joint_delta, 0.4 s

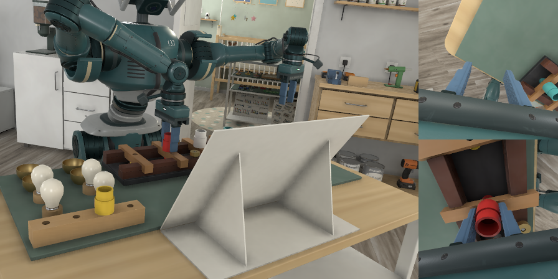R joints 118 22 -121 116 -73 62 -7, 366 -65 78, 0 0 -100, -100 0 0, 37. L joints 119 81 -101 114 -78 104 -127, 362 386 190, 0 0 -100, 34 -94 1, 56. Torso joints 315. Base. Camera 1290 -630 444, -76 58 -30, 58 81 10

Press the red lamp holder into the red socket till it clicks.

R502500499498503499497513 L499500499501499499500500 T501 B500500500
